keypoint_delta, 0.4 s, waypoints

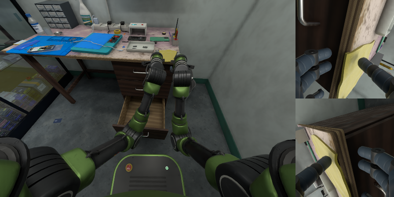R 172 363 575, 2 54 84, -18 83 -53, 40, tips 0 -29 146, 12 28 147, -12 28 147. L 67 358 586, 15 54 83, -7 -83 56, 40, tips 0 29 145, 12 -28 146, -12 -28 147. Base. Head 1 52. Camera 995, 0 79 62, 100 0 0

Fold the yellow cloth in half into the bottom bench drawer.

R500494496497515490503485510t500511500i500491500m500491500 L500500496501513491499487509t500491500i500507500m500509500 B500500500 E500500
